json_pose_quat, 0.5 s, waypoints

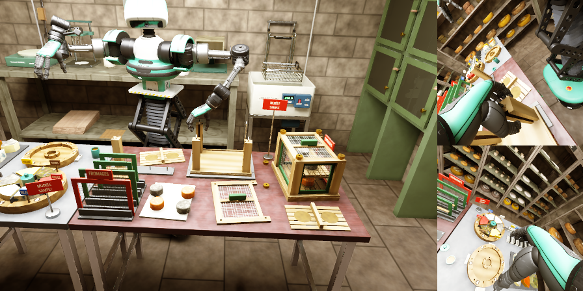R 520 -204 411, 0 0 -100, 100 -1 0, 96, tips 15 -12 123, 21 106 124, 4 106 125, -13 107 122, -28 104 102. L 315 396 155, 2 0 -100, -24 97 -1, 52, tips 15 -13 124, 22 -80 125, 4 -80 125, -12 -80 122, -28 -83 110. Base. Camera 1572 832 766, -85 -23 -47, -27 96 3
{"right": {"position": [0.520, -0.204, 0.411], "rotation": [0.001, -0.710, -0.704, 0.000], "gripper": 0.096, "thumb": [0.015, -0.012, 0.123], "index": [0.021, 0.106, 0.124], "middle": [0.004, 0.106, 0.125], "ring": [-0.013, 0.107, 0.122], "little": [-0.028, 0.104, 0.102]}, "left": {"position": [0.315, 0.396, 0.155], "rotation": [0.009, -0.123, 0.992, -0.003], "gripper": 0.052, "thumb": [0.015, -0.013, 0.124], "index": [0.022, -0.080, 0.125], "middle": [0.004, -0.080, 0.125], "ring": [-0.012, -0.080, 0.122], "little": [-0.028, -0.083, 0.110]}, "base": [0.000, 0.000, 0.000]}

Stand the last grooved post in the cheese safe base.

{"left": {"position": [0.327, 0.382, 0.244], "thumb": [0.015, -0.012, 0.124], "index": [0.021, -0.080, 0.125]}}
